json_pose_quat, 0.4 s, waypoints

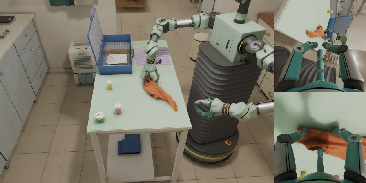R 550 -120 864, 0 0 -100, 17 99 0, 75, tips 0 -46 147, 39 22 146, -39 23 146. L 424 319 983, 50 -78 -37, 60 0 80, 16, tips 0 16 147, 14 -8 147, -13 -8 146. Base. Camera 1008 1060 1855, -22 -72 -66, -96 30 -1
{"right": {"position": [0.550, -0.120, 0.864], "rotation": [0.000, 0.085, 0.996, 0.000], "gripper": 0.075, "thumb": [0.000, -0.046, 0.147], "index": [0.039, 0.022, 0.146], "middle": [-0.039, 0.023, 0.146]}, "left": {"position": [0.424, 0.319, 0.983], "rotation": [0.561, 0.706, 0.432, 0.010], "gripper": 0.016, "thumb": [0.000, 0.016, 0.147], "index": [0.014, -0.008, 0.147], "middle": [-0.013, -0.008, 0.146]}, "base": [0.000, 0.000, 0.000]}

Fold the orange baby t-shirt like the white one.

{"right": {"position": [0.550, -0.120, 0.862], "gripper": 0.066, "thumb": [0.000, -0.041, 0.147], "index": [0.035, 0.020, 0.146], "middle": [-0.035, 0.021, 0.146]}, "left": {"gripper": 0.015, "middle": [-0.014, -0.008, 0.146]}}
